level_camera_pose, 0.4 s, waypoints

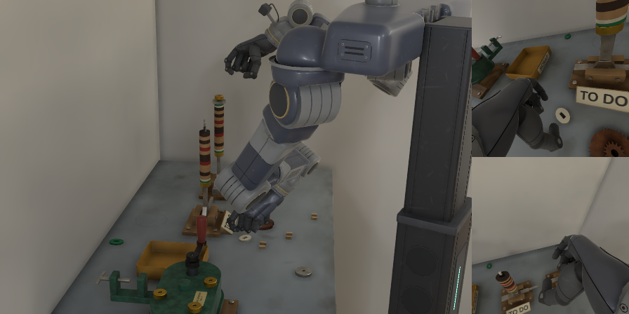R 8 395 1709, -35 86 -36, -71 0 71, 24, tips 16 20 107, 17 74 107, 7 44 74, -10 40 66, -21 39 59. L 37 748 1503, -14 96 22, 85 1 52, 30, tips 16 -16 107, 16 -78 108, 6 -43 74, -10 -40 66, -21 -39 59. Base. Camera 782, 0 34 94, 100 -1 0
R502599677465586464429500571024t500500500i500500500m500500500r500500500l500500500 L509687626486596522585501552030t500500500i500500500m500500500r500500500l500500500 B500500500

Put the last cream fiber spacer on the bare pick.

Rt501500500l499500500 L511688626487597522585500553030
